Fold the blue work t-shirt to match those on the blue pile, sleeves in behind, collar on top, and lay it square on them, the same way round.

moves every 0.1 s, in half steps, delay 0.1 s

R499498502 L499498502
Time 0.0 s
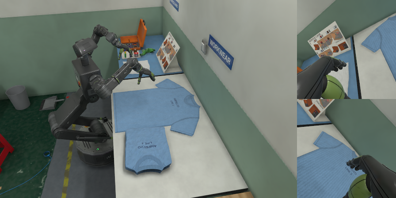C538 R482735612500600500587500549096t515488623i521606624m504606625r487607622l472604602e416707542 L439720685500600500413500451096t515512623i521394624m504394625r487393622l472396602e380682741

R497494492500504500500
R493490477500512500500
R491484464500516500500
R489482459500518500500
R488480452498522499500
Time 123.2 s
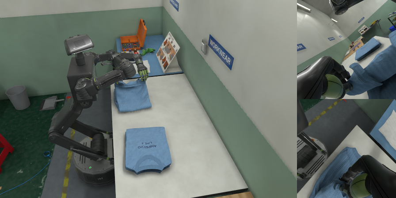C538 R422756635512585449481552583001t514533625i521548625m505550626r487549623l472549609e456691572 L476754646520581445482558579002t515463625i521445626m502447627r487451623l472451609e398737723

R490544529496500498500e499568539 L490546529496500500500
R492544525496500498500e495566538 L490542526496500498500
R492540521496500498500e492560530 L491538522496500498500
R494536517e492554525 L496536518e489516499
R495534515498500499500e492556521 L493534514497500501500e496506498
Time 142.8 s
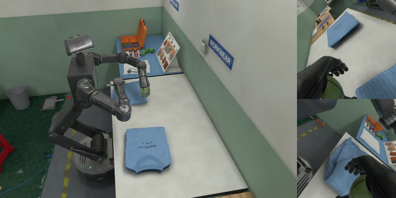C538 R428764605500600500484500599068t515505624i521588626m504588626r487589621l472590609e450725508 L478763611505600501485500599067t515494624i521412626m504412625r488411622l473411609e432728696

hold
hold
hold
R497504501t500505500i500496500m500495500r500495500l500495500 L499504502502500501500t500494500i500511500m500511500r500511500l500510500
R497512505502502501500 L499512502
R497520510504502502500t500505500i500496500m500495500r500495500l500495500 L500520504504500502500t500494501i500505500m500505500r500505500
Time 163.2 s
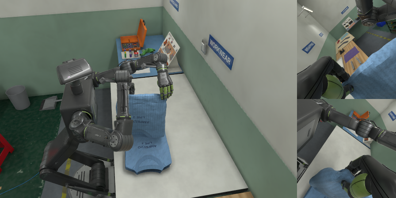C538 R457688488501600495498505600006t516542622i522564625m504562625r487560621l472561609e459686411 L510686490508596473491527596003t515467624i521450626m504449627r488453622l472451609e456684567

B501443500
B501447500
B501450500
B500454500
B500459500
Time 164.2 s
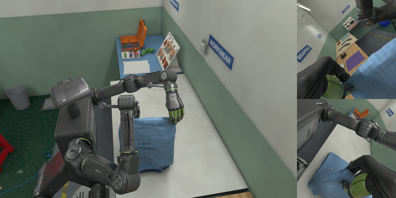C538 R465688445501600495498505600006t516542622i522564625m504562625r487560621l472561609e466686369 L518687446508596473491527596003t515467624i521450626m504449627r488452622l472451609e464684525

B500492500
hold
hold
hold
hold
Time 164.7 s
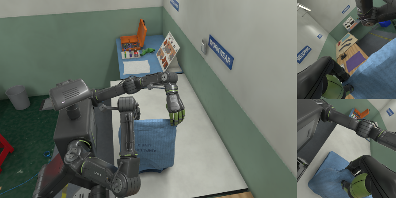C538 R465688443501600495498505600006t516542622i522564625m504562625r487560621l472561609e467686365 L518686444508596473491528596003t515467624i521450626m504449627r488452622l472451609e464684521

hold
hold
hold
hold
hold
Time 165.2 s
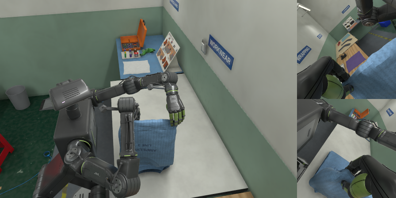C538 R465688442501600495498505600006t516542622i522564625m504562625r487560621l472561609e467686364 L518686443508596473491527596003t515467624i521450626m504449627r488452622l472451609e464684521

hold
L496498503
hold
hold
hold
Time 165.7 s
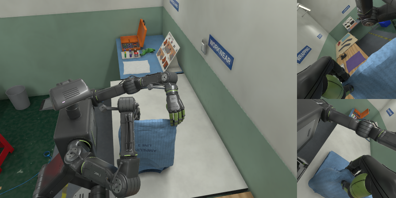C538 R465688442501600495498505600006t516542622i522564625m504562625r487560621l472561609e467686364 L518686444508596473491527596003t515467624i521450626m504449627r488452622l472451609e464684521

hold
hold
hold
hold
hold
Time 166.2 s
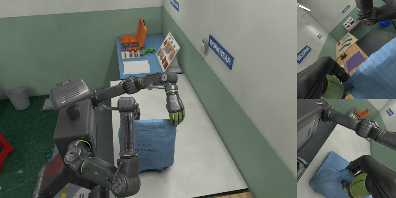C538 R465688442501600495498505600006t516542622i522564625m504562625r487560621l472561609e467686364 L518686444508596473491527596003t515467624i521450626m504449627r488452622l472451609e464684521

hold
hold
R499500484 L495502487498500499500
R501504467500498500500 L494506471496498498500e502496487
R500506458 L496508462496498500500e494490488
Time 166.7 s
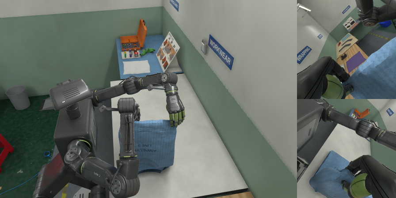C538 R465688438501600495497505600006t516542622i522564625m504562625r487560621l472561609e465688362 L518687440508596472491529595003t515467624i521450626m504449627r488452622l472451609e464684520

R500506460498498499500 L497506465494498499500e500492487
R498506463 L497506470494498499500e503506486
R498508468497498501500 L496508471494498499500
R497510470497496501500 L497510474494498499500
R498510472 L498510477494498499500
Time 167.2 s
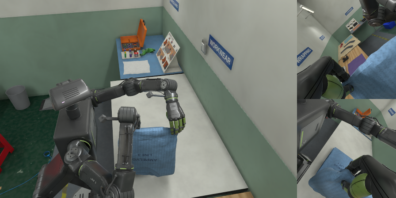C538 R466691429501600494496506600006t516542622i522564625m504562625r487560621l472561609e461692356 L518690432509594468489533594003t515467624i521450626m504449627r488452622l472451609e464684517

R499510475498498499500 L496510480495498497500
R497510479496498500500 L494510484496496498500
R496512485 L496512489496496500500
R497514492498498499500 L497514496496498500500
R497514501496498498500 L497514505
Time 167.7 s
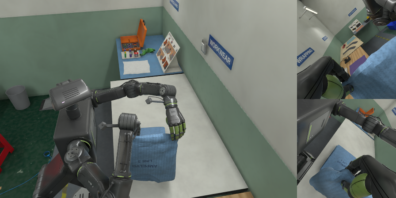C538 R466695422502600492493508599006t516542622i522564625m504562625r487559621l472560609e457696351 L518694426510593464487537592003t515467624i521450626m504449627r488452622l472451609e466688518

R496514509 L497516512496498498500
R496516518496498500500 L494516522
R496518527 L494518530
R494518535496498498500 L493518537
R493518541496498498500 L492520543497498501500
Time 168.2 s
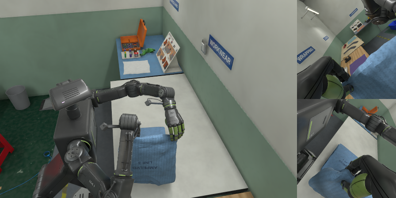C538 R466700427503599489491512599006t516542622i522564625m504562625r487559621l472560609e460697353 L517699432511592463486538591003t515467624i521450626m504449627r488452622l472451609e467693527

R493520547496500500500 L493520547e494516553
R493522552496500500500e524492527 L493522552498498499500
R493522552496500498500 L492522554
R493522552495500497500 L492524554
R493526550 L493524552497500501500
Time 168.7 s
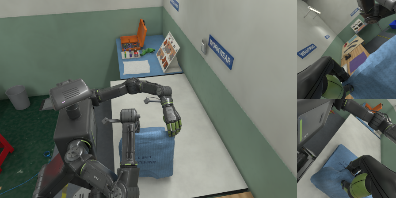C538 R464707440503599484491516598006t516542622i522564625m504562625r487559621l472560609e467695362 L516706446512592462485540590003t515467624i521450626m504449627r488452622l472451609e465698542

R492526549496498498500 L493526547
R492526549494500499500 L493526547498500499500
R493526550494500499500 L493526550498500499500
R493528552495500497500 L493528552496500500500
R492530554496500498500r501496499 L493530552
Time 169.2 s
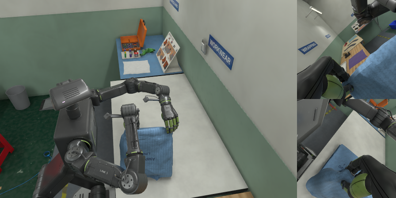C538 R463714452504598479490521597006t516542622i522564625m504562625r487559621l472560609e473694371 L515713458512591460485542589003t515467624i521450626m504449627r488452622l472451609e462705551

R492530554496500498500i498481493 L492532554498500499500e477524542
R493532555494500499500e522494551 L492530554496500498500
R493532555494500499500 L492532554496500500500
R492532554495500497500 L492532554496502500500
R493532552495500497500 L493532550
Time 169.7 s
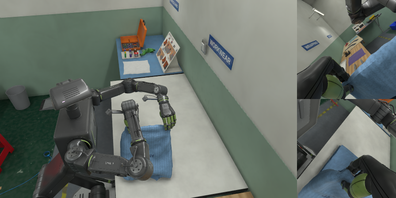C538 R462723467505596474490526596006t516542622i520564625m504562625r488559621l472560609e480693385 L514722472513589456485545588003t516467624i521450626m504449627r488452622l472451609e455713563

R494532548494500499500 L494532548498500499500
R493534547494500499500 L493534547496500500500
R493534547495502497500 L492534545
R493534546495502497500 L493534546497500501500
R494534544495500497500 L494532544496500498500
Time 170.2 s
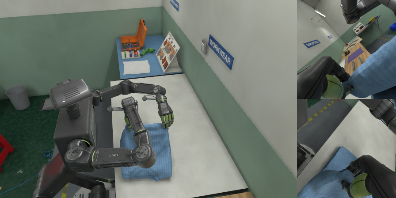C538 R460734481506594468491533594006t516542622i520564625m504562625r488559621l472560609e484694404 L512733487513587453486549586003t516467624i521450626m504449627r488452622l472451609e446723572

R495532542496500500500 L493534541496500498500e474520521
R493532541496500500500 L493534541
R494534539495500497500 L494534539497500501500
R494534539495500497500 L495532538496500500500
R495534538495500497500 L495532538496500500500
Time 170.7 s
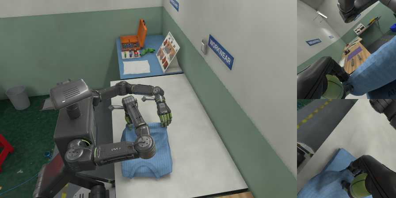C538 R460744493507592462491538592006t516542622i520564625m504562625r488559621l472560609e485697418 L511743499514585450486552584003t516467624i521450626m504449627r488452622l472451609e439729577

R494532535494500499500l500499500 L494532535496500498500
R495532533494500499500r500496499e493508546 L495532533
R495534533495500497500e492506543 L496534531497500501500
R496534531495500497500 L496534531496500500500
R494534530494500499500t504530484m500490496r501496498 L494534530496500500500
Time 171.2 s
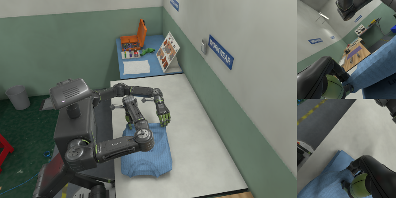C538 R459753503508590457492544589006t516542622i520564625m504561625r487558621l472560609e483700431 L511752508514583447486555582003t516467624i521450626m504449627r488452622l472451609e434735580

R494534530494500499500 L494532530496500498500
R495532529495500497500m501490496 L495532529496500498500
R497530525495500497500i500480493r500497499 L494532526496500500500
R496528522494500499500 L496530522496500500500
R497528521494500499500 L498526519496500498500e496508500
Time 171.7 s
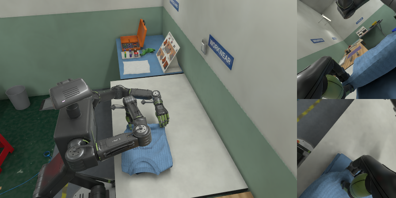C538 R458762510509587452492549587006t516541623i521564625m504561625r488558621l472560609e480704440 L510761516515581443486559580003t516467624i521450626m504449627r488452622l472451609e430739580

R496524518496502498500t504531483m500490496 L497524516
R497520514496502498500 L497520514498500499500
R497518512e490520520 L497518512e499508497
R497516510498500499500e494524517 L497516510
R498514508498500499500e492524516 L498514508500500500500e498502499
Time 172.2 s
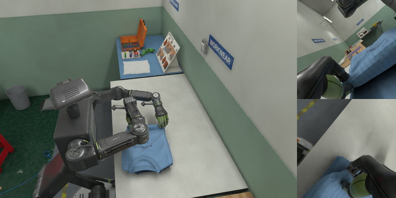C538 R458769515509585448493553585006t516541623i521563625m504561625r488558621l472560609e477709447 L509768521515579441487561578003t516467624i521450626m504449627r488452622l472451609e429742580

R497512505t504532483e493518514 L497510505e500506496
R497510505498500499500 L497510505498500499500e500508496
Rl501499500
hold
hold
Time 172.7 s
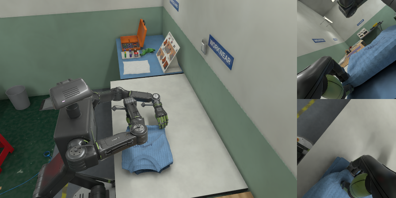C538 R457771516510584446493554584006t516541623i521563625m504561625r488558621l473559609e476712449 L509770522516579440487562578003t516467624i521450626m504449627r488452622l472451609e428743580

hold
hold
R499498497 L499498497
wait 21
R498500499 L498498499
R499500502 L499500502
R502502505 L502504505
R503504508 L502504505
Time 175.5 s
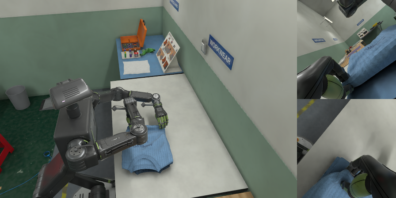C538 R458772517510584447493554584006t516541623i521563625m504561625r488558621l473559609e476712450 L510771523516579440487562578003t516467624i521450626m504449627r488452622l472451609e429743579

R502506510m501489496 L501504507
R502506510e492520512 L502506510
R502504510e492520512 L502506510
R502504510e491518514 L501506507
R501502507e493512510 L502504505
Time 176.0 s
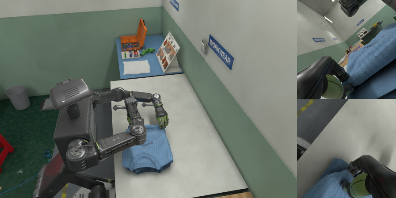C538 R459773520510584447493554584006t516541623i521563625m505561625r488558621l473559609e474715452 L511773525516579440487562578003t516467624i521450626m504449627r488452622l472451609e429743579

R500502504 L501502503
hold
hold
L498498499
hold
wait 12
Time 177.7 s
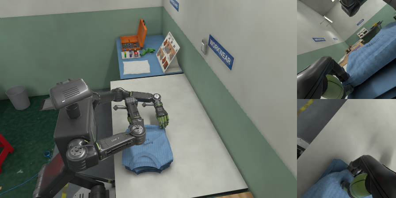C538 R459774521510584447493554584006t516541623i521563625m505561625r488558621l473559609e473717453 L511773526516579440487562578003t516467624i521450626m504449627r488452622l472451609e430743578

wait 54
R499492497 L499492497
R499486493 L499486493
R499478488 L500478491
R500472487 L500472487
R501466485 L499464484
R500462482 L500460482
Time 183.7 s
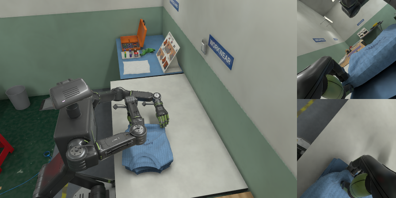C538 R459769519510584447493554584006t516541623i521563625m505561625r488558621l473559609e475714451 L511769524515579440487562578003t516467624i521450626m504449627r488452622l472451609e430742579

R500458478 L502458479
R501458476 L501456474
R501454474e508462484 L502454472e503494499
R502454472e509450482 L502454472e510482503
R502454472e507454481 L501454471
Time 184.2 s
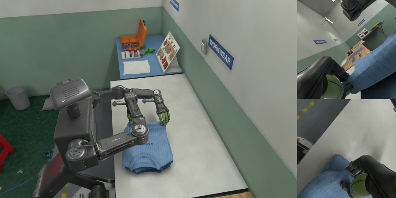C538 R460758513510584447493554584006t516541623i521563625m505561625r488558621l473559609e478705445 L512758518516579440487562578003t516467624i521449626m504449627r488452622l472451609e431738580

R501458471e506458478 L502456472
R501460471e504456478 L502460472
R501464474e503466479 L501464474
R501468476e503478486 L501468476
R501474480e501474485 L500474478
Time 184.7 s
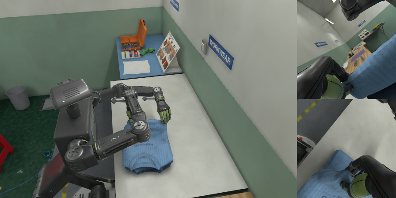C538 R461748506510584447493554584006t516541623i521563625m505561625r488558621l473559609e479696439 L513747511515579440487561578003t516467624i521449626m504449627r488452622l472451609e434734579

R501480485e498468486 L502478483
R499486488e497476492 L501486489
R499490493 L499492493
L497496496
R499498497
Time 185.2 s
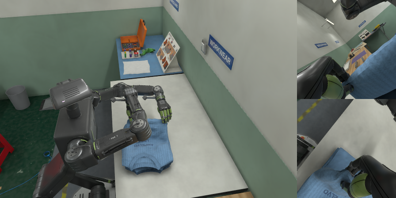C538 R461744504510584447493554584006t516541623i521563625m505561625r488558621l473559609e479690436 L513744508515579440487561578003t516467624i521449626m504449627r488452622l472451609e436733579

hold
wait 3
R498490495 L498490495
R499482488 L501482489502500501500
R501474485503500499500 L502474483504500500500
R502470481504500500500e500474478 L501470480
